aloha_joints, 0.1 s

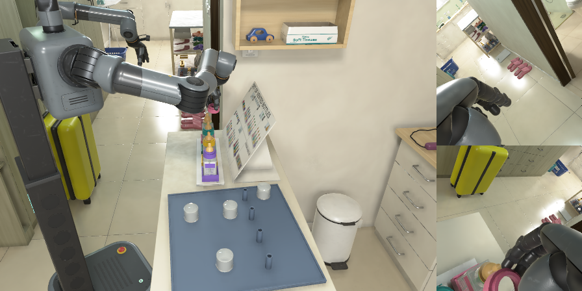R joints 56 53 -53 97 92 -69 -37, 582 -113 1054, 0 -12 -99, 10 99 -12, 40, tips 17 18 123, 26 73 124, 6 75 124, -13 42 57. L joints 57 102 -61 110 -116 71 -98, 518 424 1118, 0 0 -100, -64 -77 0, 96, tips 17 13 122, 29 -106 123, 6 -107 125, -18 -107 121. Torso joints 785. Camera -177 -1183 1627, 51 69 -51, 81 -59 0
[0.986, 1.777, -1.070, 1.911, -2.024, 1.240, -1.706, 1.00, 0.017, 0.013, 0.122, 0.029, -0.106, 0.123, 0.006, -0.107, 0.125, -0.018, -0.107, 0.121, 0.973, 0.930, -0.921, 1.697, 1.613, -1.198, -0.645, 0.41, 0.017, 0.018, 0.123, 0.026, 0.073, 0.124, 0.006, 0.075, 0.124, -0.013, 0.042, 0.057, 0.785]

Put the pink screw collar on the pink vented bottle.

[0.987, 1.777, -1.070, 1.913, -2.023, 1.241, -1.705, 1.00, 0.017, 0.013, 0.122, 0.029, -0.106, 0.123, 0.006, -0.107, 0.125, -0.018, -0.107, 0.121, 1.022, 0.820, -0.950, 1.614, 1.630, -1.257, -0.759, 0.26, 0.019, 0.035, 0.120, 0.025, 0.065, 0.123, 0.006, 0.066, 0.122, -0.013, 0.042, 0.057, 0.785]
